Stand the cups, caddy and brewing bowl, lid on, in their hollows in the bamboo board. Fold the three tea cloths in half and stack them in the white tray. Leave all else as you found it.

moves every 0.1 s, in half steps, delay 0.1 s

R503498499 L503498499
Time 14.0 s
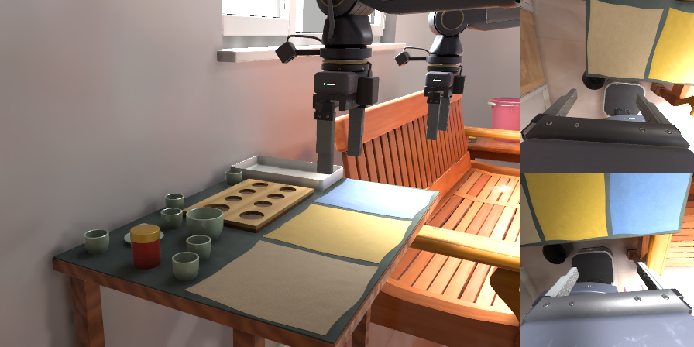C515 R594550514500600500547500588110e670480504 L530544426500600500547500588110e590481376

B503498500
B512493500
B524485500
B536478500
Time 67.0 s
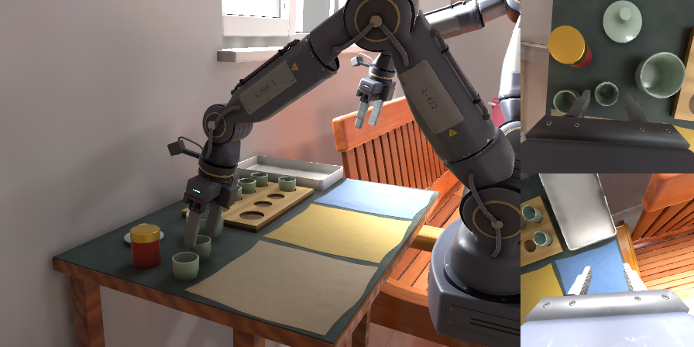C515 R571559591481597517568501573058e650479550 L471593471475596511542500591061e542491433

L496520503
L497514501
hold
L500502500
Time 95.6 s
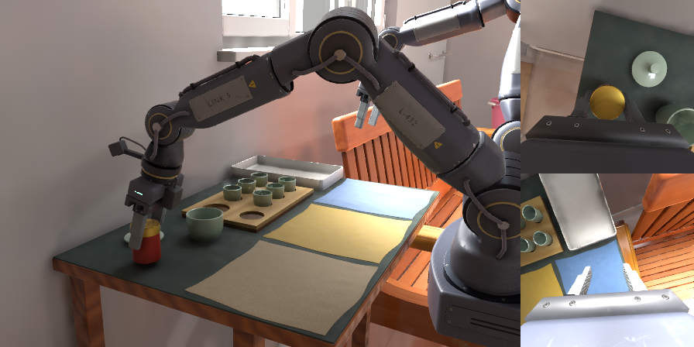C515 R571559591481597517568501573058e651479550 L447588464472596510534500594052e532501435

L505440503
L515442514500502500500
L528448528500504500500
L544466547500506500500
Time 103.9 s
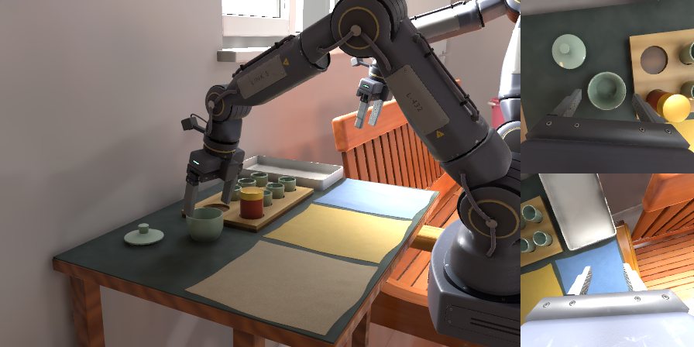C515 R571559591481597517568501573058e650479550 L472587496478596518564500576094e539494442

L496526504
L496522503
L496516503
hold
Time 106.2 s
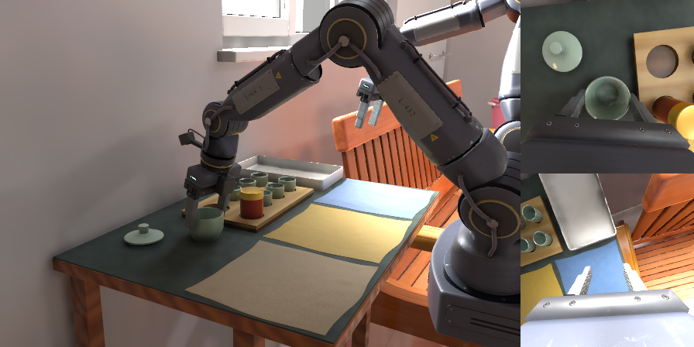C515 R571559591481597517568501573058e651479550 L471593497478596518564500576077e537497444

L500466500502500501500
L501456503
L500450509501502503500
L501452521501506503500
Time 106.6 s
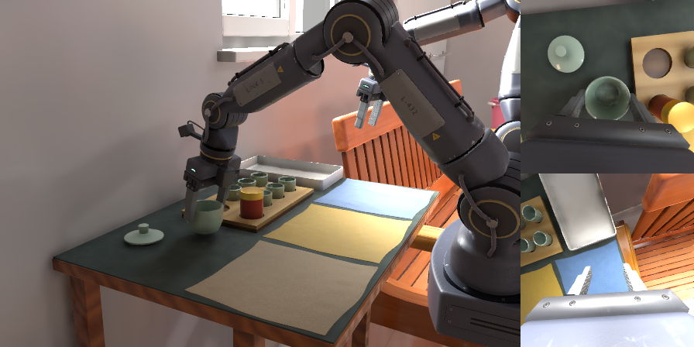C515 R571559591481597517568501573058e651479550 L471586497478596519564500576077e539494443

L502466539500510500500
L501480556500512500500
L504492567500512500500
L504494567502514501500
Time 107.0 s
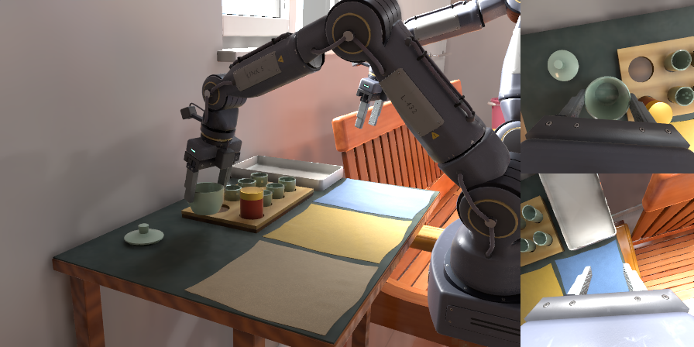C515 R571559591481597517568501573058e651479550 L471580507479596520570500571077e538496448

L505496565502514501500
L504496567502514501500
L505500565500512500500
L505506561500512500500
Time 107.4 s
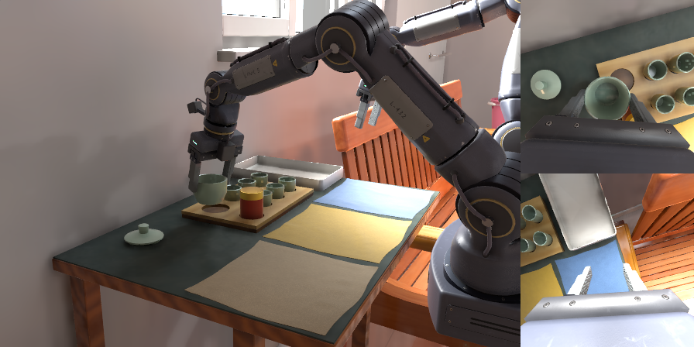C515 R571559591481597517568501573058e651479550 L471580521481595523577500564077e535501456

L508518547500510500500
L508526529502506501500
L506526514
L504518504
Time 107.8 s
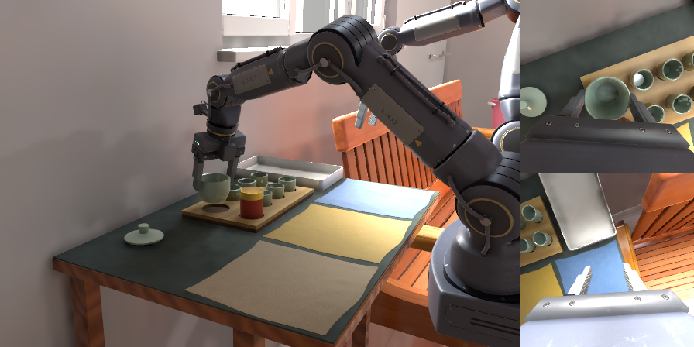C515 R571559592481597517568501573058e651479550 L473585530482595524580500560077e534505461

L503508499
hold
hold
hold
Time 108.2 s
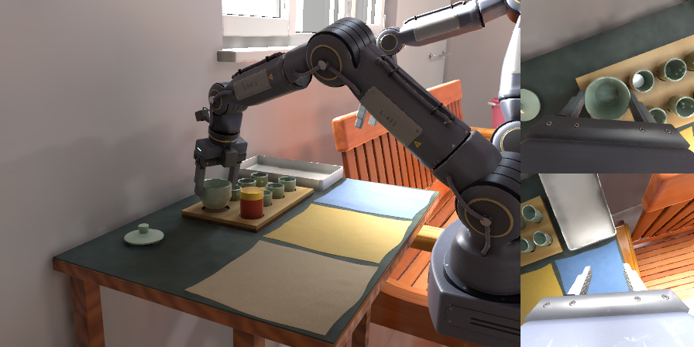C515 R571559592481597517568501573058e651479550 L473587530482595524580500560077e534505461

L501500498
L501502498498500499500
L502506496
L502506496
L500506496
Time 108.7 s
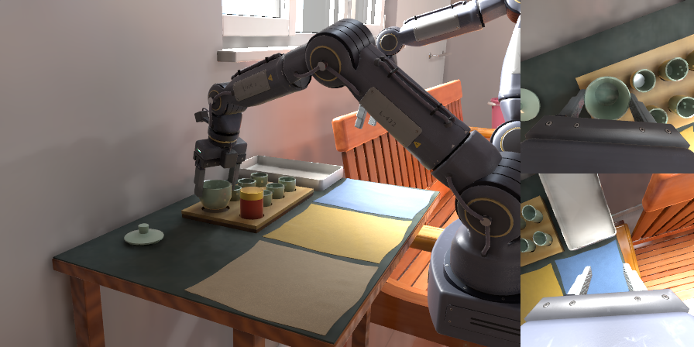C515 R571559592481597517568501573058e651479550 L473588530483596523580500560077e533506462

L501506498
L501508498
L501506498
L501506498
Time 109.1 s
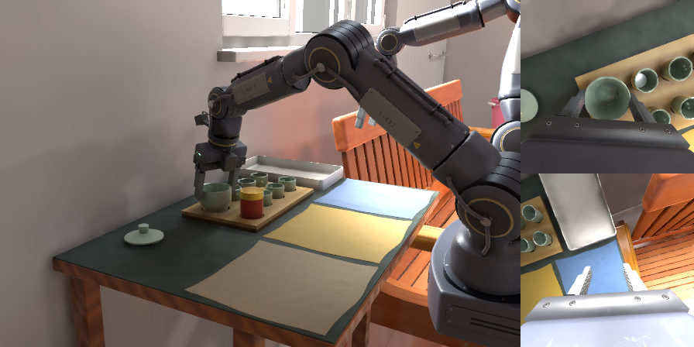C515 R571559592481597517568501573058e651479550 L473590530483596523580500560077e533507462

L501506498
L501506498
L502504496
L501498498
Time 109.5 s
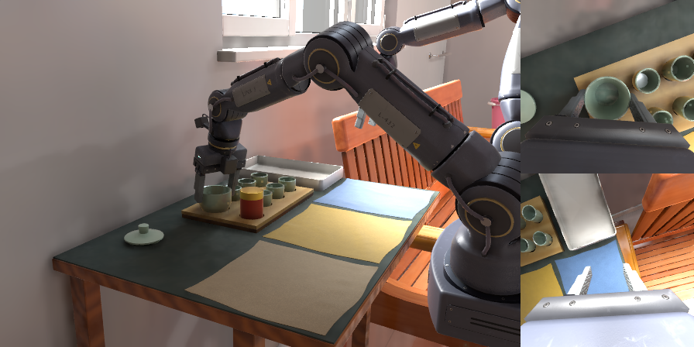C515 R571559591481597517568501573058e651479550 L473591530482596523580500560077e533507462

hold
hold
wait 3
L501498498500500500511
hold
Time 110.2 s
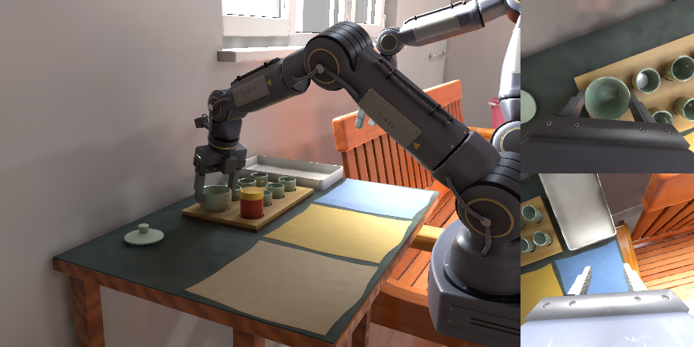C515 R571559592481597517568501573058e651479550 L473591530483596523580500560077e533507462

hold
hold
hold
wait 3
L504490496
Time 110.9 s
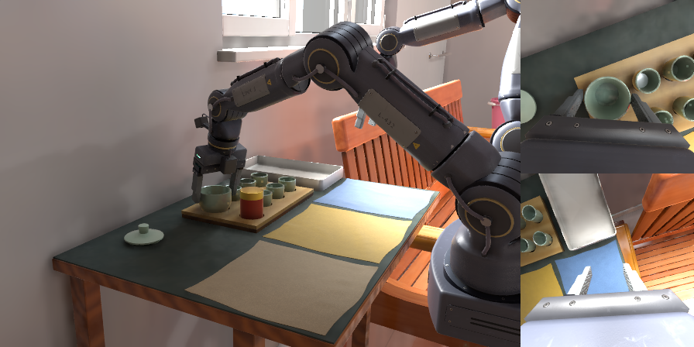C515 R571559592481597517568501573058e651479550 L473590530483596523580500560088e533507462

L505480494
L506464492
L505454487500500500495
L491454469500494500500
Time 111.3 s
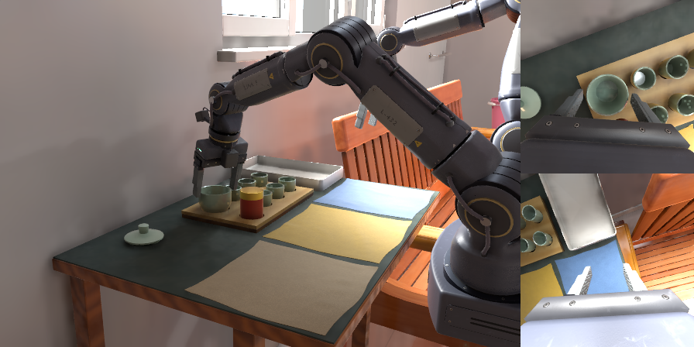C515 R571559592481597517568501573058e651479550 L473584528482596523580500560088e535504460

L473464448500486500500
L452484431500478500500
L439500422502476501495
L433510419502474501500
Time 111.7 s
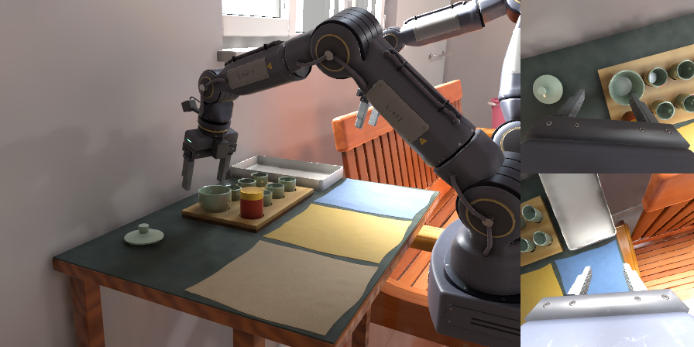C515 R571559592481597517568501573058e651479550 L465580515479596521571500570078e534502454

L433510416501472503495
L434510417501472503500
L437510421499474502495
L447508433500478500500
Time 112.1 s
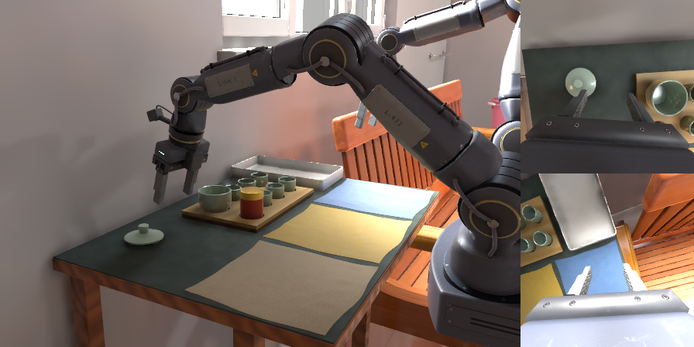C515 R571559591481597517568501573058e651479550 L450582498475595517556500583068e530505449

L456506446500482500495
L472502463501488503500
L483502476499494502495
L493498487500498500500
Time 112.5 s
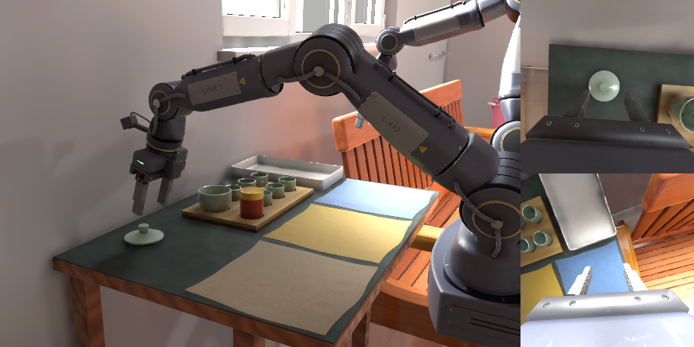C515 R571559591481597517568501573058e651479550 L443584490473595515548500588058e527508447

L497500496500498500495
hold
L504498500500500500495
hold
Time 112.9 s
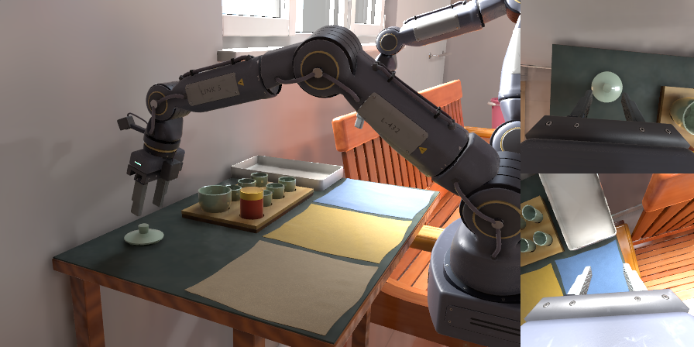C515 R571559591481597517568501573058e651479550 L443584489473595514547500588048e527508447

L503498499500500500495
hold
L500502500
L498508499
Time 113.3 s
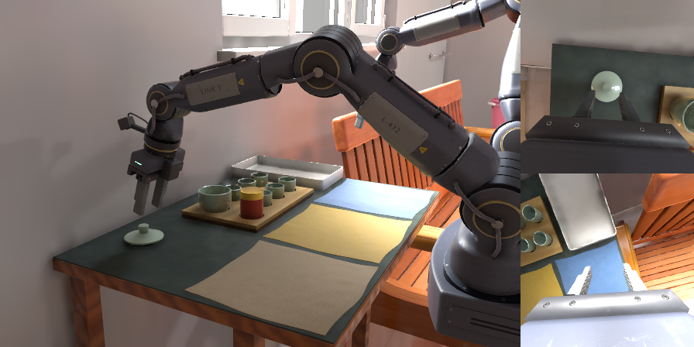C515 R571559591481597517568501573058e651479550 L443584490473595514547500588043e527508447

L497516501
L496524503
L496528504502500501497
L494528504
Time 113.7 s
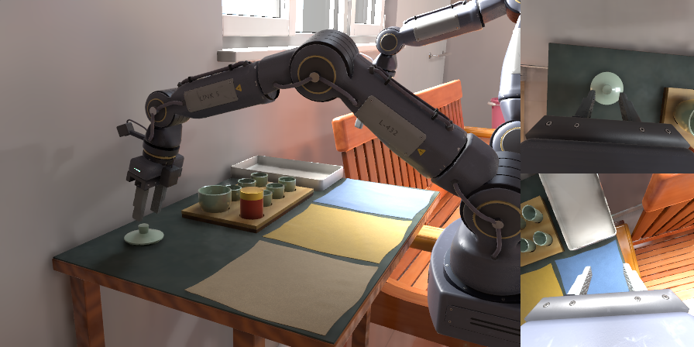C515 R571559591481597517568501573058e651479550 L442589490473595515547500588043e525511448

L495524502
L494522504
L496520503
L496516503
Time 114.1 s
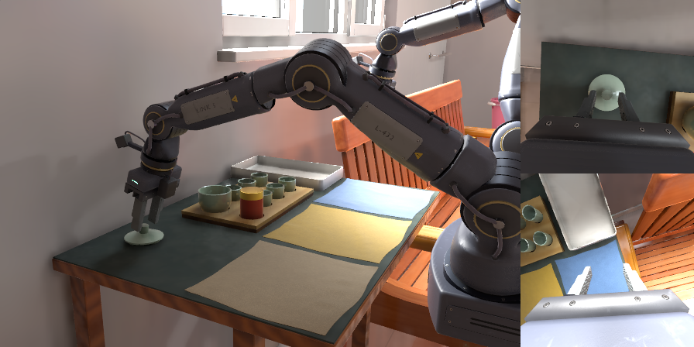C515 R571559591481597517568501573058e651479550 L440594491473595515547500588040e523514449

L500510500
L500504500
hold
hold
hold
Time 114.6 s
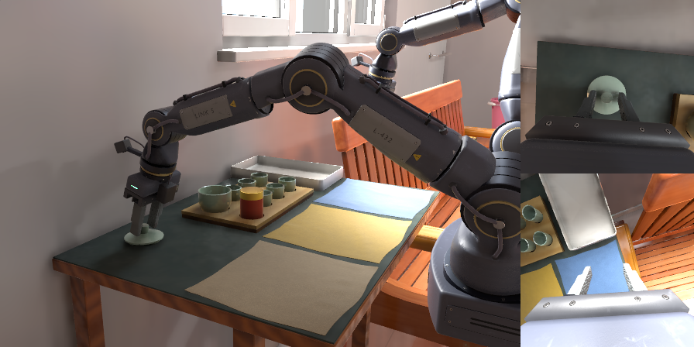C515 R571559591481597517568501573058e651479550 L440596491473595515547500588040e523515450

L501498498500500500495
hold
hold
L503498499
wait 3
L500498500500500500495
hold
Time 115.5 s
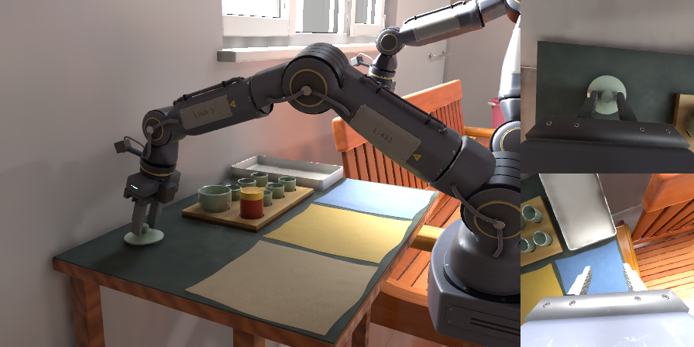C515 R571559591481597517568501573058e651479550 L440596491473595515547500588030e523515450

L503498499500500500495
hold
L503498499500500500495
hold
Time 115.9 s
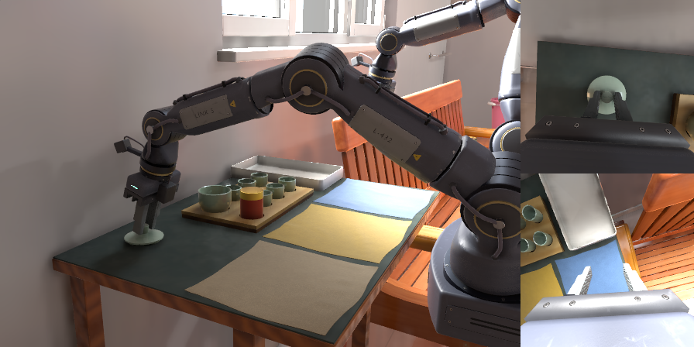C515 R571559591481597517568501573058e651479550 L440595491473595515547500588021e523515450

L501498498500500500495
hold
hold
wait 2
L503490499
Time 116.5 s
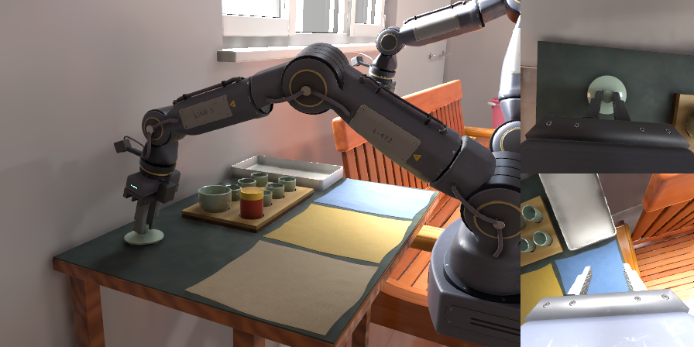C515 R571559591481597517568501573058e651479550 L440595491473595515547500588020e523515450

L503478499
L503458499
L503444499
L504436502
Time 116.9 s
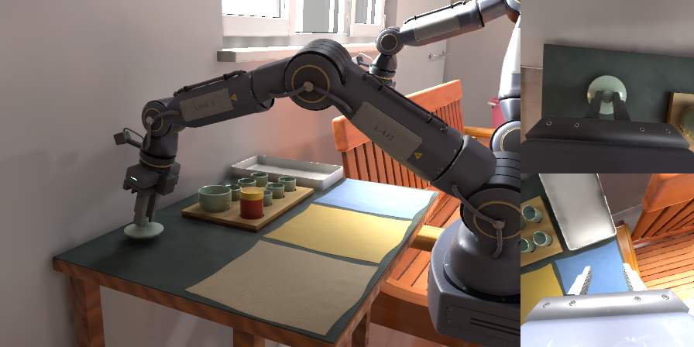C515 R571559591481597517568501573058e651479550 L440588491473595515547500588020e524512449

L508436506500502500500
L520442522500504500500
L534450535499504502500
L548466551500506500500
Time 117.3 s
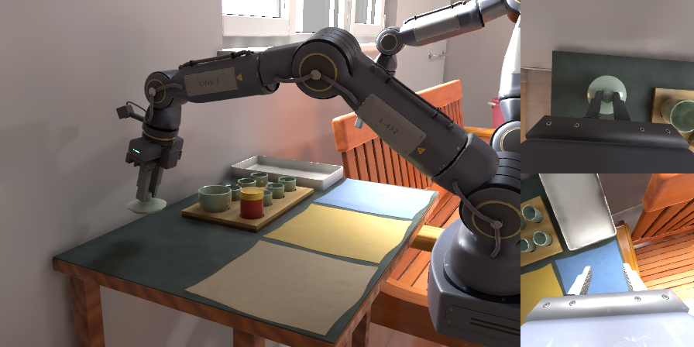C515 R571559591481597517568501573058e651479550 L444576495473595515549500587020e528507450

L554482561500508500500
L556490567500510500500
L558490567500510500500
L560490567500510500500
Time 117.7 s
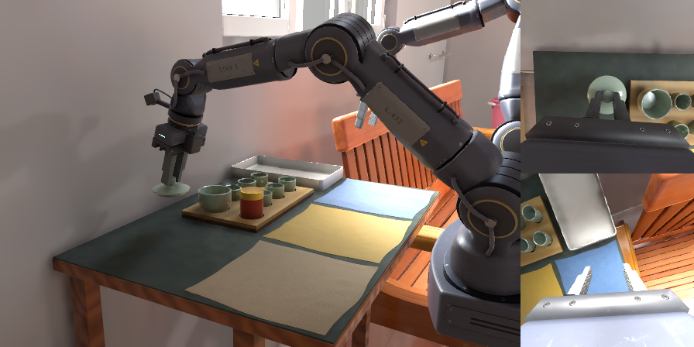C515 R571559591481597517568501573058e651479550 L455574509474595517555500584020e534503455

L560490567500510500500
L559492566500510500500
L559494566500508500500
L549508554500506500500
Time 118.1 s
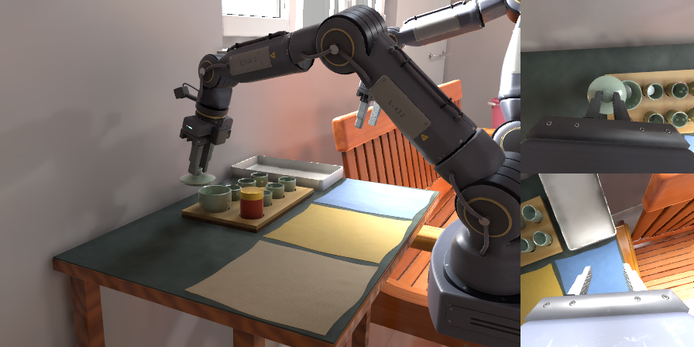C515 R571559591481597517568501573058e651479550 L468572523475595518560501580020e538500460

L537520541501506498500
L522526522
L512520511
L505510503
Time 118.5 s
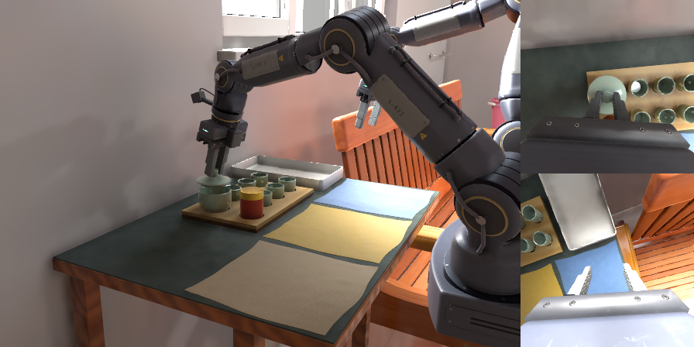C515 R571559592481597517568501573058e651479550 L473577529476595519562500578020e539501463

hold
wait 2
L501500498
L501504498501498503500
L502508496
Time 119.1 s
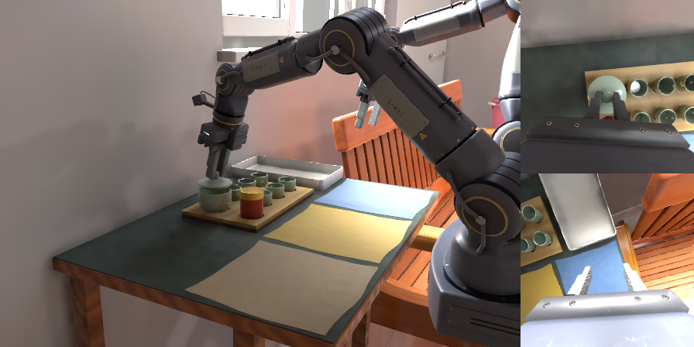C515 R571559592481597517568501573058e651479550 L473578530476595519562500578020e539501464

L502508496
L502508496
L501508498
L501506498
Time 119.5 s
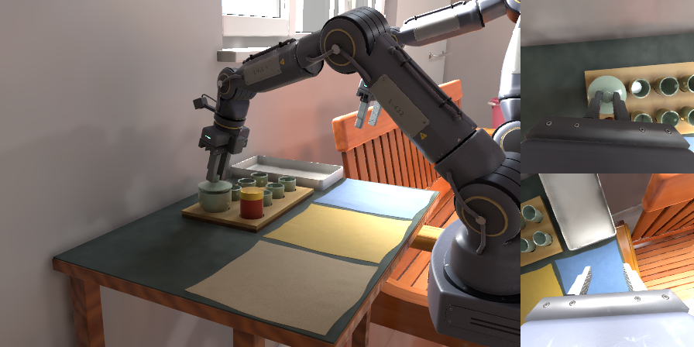C515 R571559592481597517568501573058e651479550 L473580529475595519562500579020e539501464

L499506497
L501508498
L501508498
L501506498
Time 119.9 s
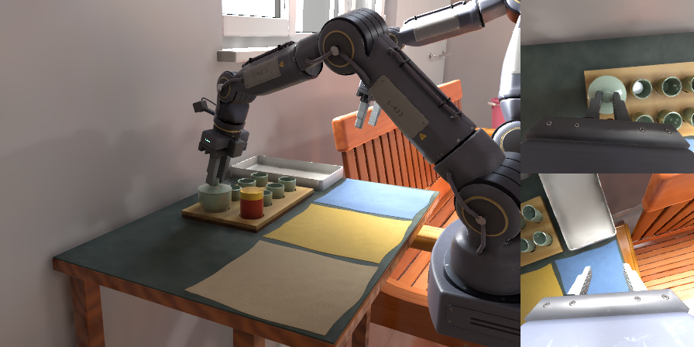C515 R571559592481597517568501573058e651479550 L473582529475595519562500579020e539501464

L501508498
L501498498500500500500
hold
hold
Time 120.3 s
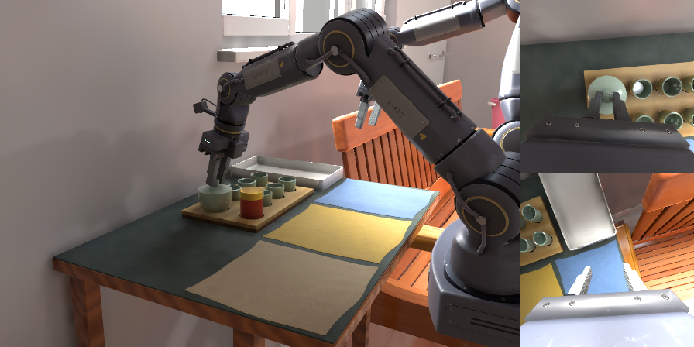C515 R571559592481597517568501573058e650479550 L473582529475595519562500579020e539501464

hold
hold
hold
L501498498500500500518
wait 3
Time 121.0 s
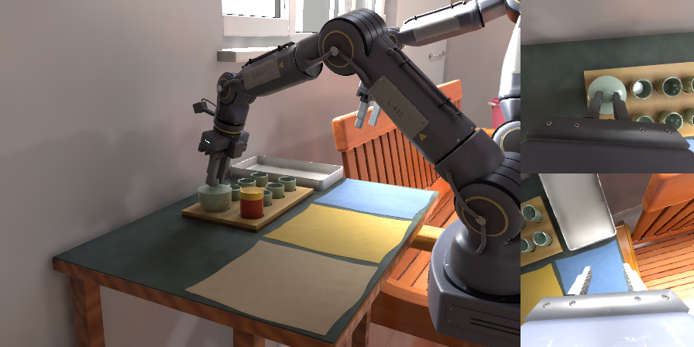C515 R571559592481597517568501573058e651479550 L473582529475595519562500579034e539501464

hold
hold
R503500499500502500500 L504490496
R504502497500506500500 L507480495
R506508496500510500500 L513464491
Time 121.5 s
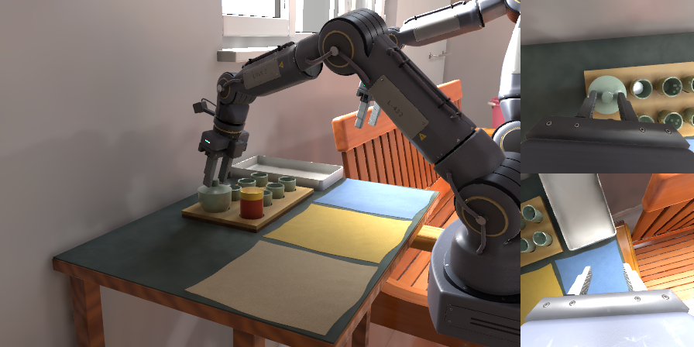C515 R571559592481597517569501573058e651479550 L473581529475595519562500579038e540500463

R506512496502512501500 L521454490500502500503
R510516498502518501500 L538454492500510500500
R513520497502526501500 L555462497502518501504
R513524496500530500500 L572478505502526501500
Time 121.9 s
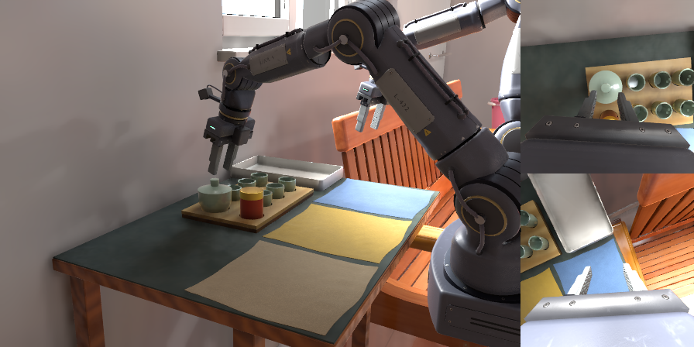C515 R572562591483596520577500564058e650479550 L479572528476595520565500576038e544494458

R513526496500530500500 L582490510502532501506
R513526496502530501500 L585498514502534501500
R515528497502530501497 L588498516504536502500
R515528497502532501500 L589498514504536502500
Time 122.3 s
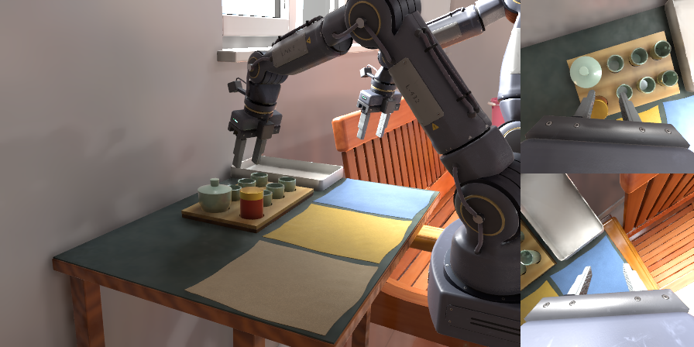C515 R575568591487596524589500546058e649479551 L496570530480594527581500559044e550488452

R515526497502530501500 L586498512502534501504
R513526496502532501500 L589498514502536501500
R515526497502532501500 L588498513504536500500
R515528497500530500500 L588498511504536500500
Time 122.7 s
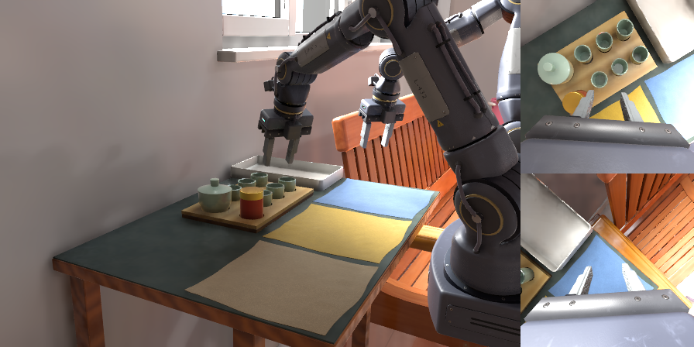C515 R578574591493596527597501524055e646479552 L514570533486593533593501536048e553485448

R516526495500530500500 L588498511503534499500
R515526497503530499500 L585502514503534499500
R514526494503530499500 L582508515503534499503
R513524496500528500500 L574516513503534499500
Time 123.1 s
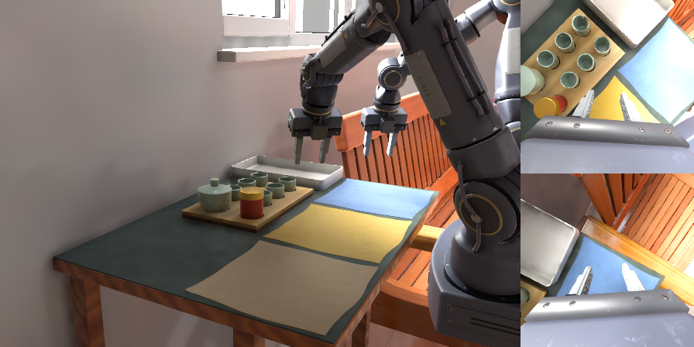C515 R581580590499596529600500502055e642479553 L532571536496593538599500511048e555484446

R513524496500528500500 L570522513503534499500
R513524496502528501500 L564532515503532499500
R513524496502528501500 L560538515503532499500
R513522496500526500500 L554544514503530499500
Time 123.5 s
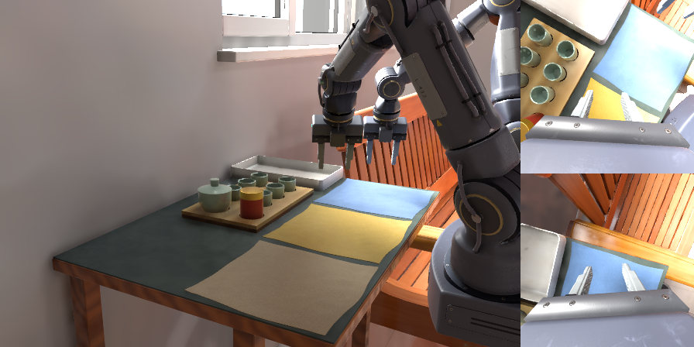C515 R584585589505595529598500482055e638480554 L546576540505592539599500488051e553486449

R513522496501526498497 L551548515503530499500
R512522495501526498500 L548548515503530499500
R513522493503524499500 L549548514503530499500
R512520495502522501500 L546546512503528499500
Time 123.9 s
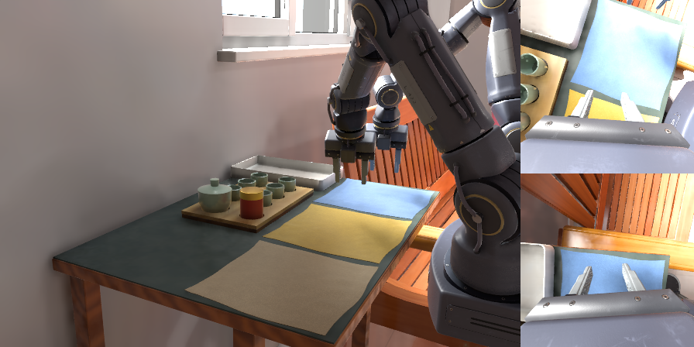C515 R586591589512595528593500463055e633481555 L557586543514591538594500466051e548491456

R511514496500520500500 L538536510503524499500
R508510497500516500500 L527526509502516501500
R504506497500508500500 L515514505502510501500
R502502496 L509506500
